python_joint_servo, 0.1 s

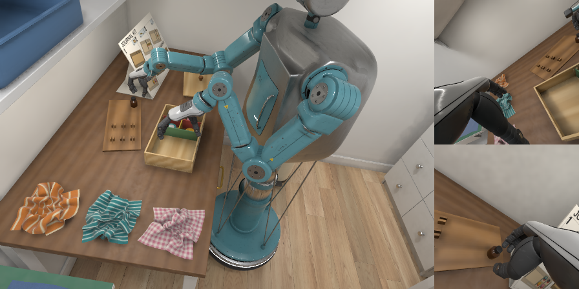R joints 30 22 -17 84 0 -79 48, 558 -335 102, -1 0 -100, 83 -56 -1, 36, tips 15 21 125, 21 72 125, 4 73 125. L joints 21 -3 -29 131 -13 -115 21, 401 92 244, -1 0 -100, -100 0 1, 96, tips 15 12 123, 21 -106 124, 4 -106 125. Torso joints 401. Base. Camera 465 742 853, -20 -69 -70, -98 15 14
right.servo_j([0.521, 0.377, -0.305, 1.463, 0.001, -1.371, 0.838])
right.gripper.move(0.036)
right.move_thumb(0.015, 0.021, 0.125)
right.move_index(0.021, 0.072, 0.125)
right.move_middle(0.004, 0.073, 0.125)
left.servo_j([0.370, -0.059, -0.507, 2.282, -0.230, -2.010, 0.369])
left.gripper.move(0.096)
left.move_thumb(0.015, 0.012, 0.123)
left.move_index(0.021, -0.106, 0.124)
left.move_middle(0.004, -0.106, 0.125)
torso.move(0.401)
base.move(0.000, 0.000, 0.000)

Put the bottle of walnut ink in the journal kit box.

right.servo_j([0.572, 0.368, -0.306, 1.325, 0.011, -1.272, 0.814])
right.move_index(0.021, 0.073, 0.125)
